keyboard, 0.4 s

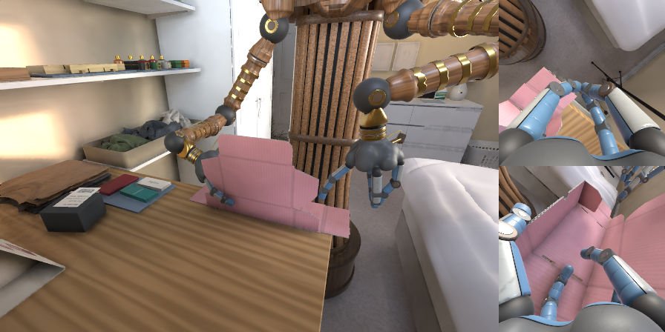R -39 416 712, 81 51 -28, -38 9 -92, 188, tips 0 -120 172, 10 0 179, 7 88 181, -40 1 174. L 344 358 542, 21 98 -6, 93 -22 -31, 128, tips 0 9 179, 13 -1 181, 0 -138 161, -13 -1 181. Base. Camera 1235, 0 42 91, 100 1 0

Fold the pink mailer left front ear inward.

R> x36 thumb 0 27 4 middle -15 13 -5 ring -1 -5 0 L> a9 f42 s72 i1 j5 x1
